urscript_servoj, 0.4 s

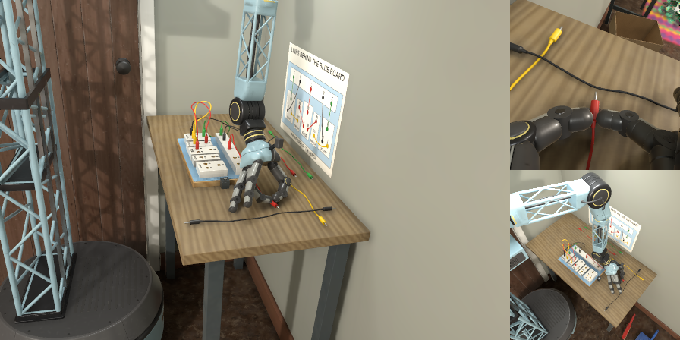R joints 14 91 -5 92 -122 42 -94, 596 -365 15, 16 -69 -70, -92 -36 14, 3, tips 0 -15 159, 30 104 172, 0 11 160, -30 112 167. Torso joints 898. Camera 265 -1342 616, 24 86 -44, 97 -23 8
servoj([0.2449, 1.5820, -0.0948, 1.6094, -2.1369, 0.7360, -1.6416])
rq_move(250)
set_thumb([0.000, -0.015, 0.159])
set_index([0.030, 0.104, 0.172])
set_middle([0.000, 0.011, 0.160])
set_ring([-0.030, 0.112, 0.167])
set_torso([0.898])

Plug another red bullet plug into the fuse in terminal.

servoj([0.2309, 1.5251, -0.0943, 1.6861, -2.1545, 0.7479, -1.6043])
rq_move(255)
set_thumb([0.000, 0.001, 0.148])
set_index([0.030, 0.095, 0.176])
set_middle([0.000, -0.013, 0.144])
set_ring([-0.030, 0.099, 0.175])
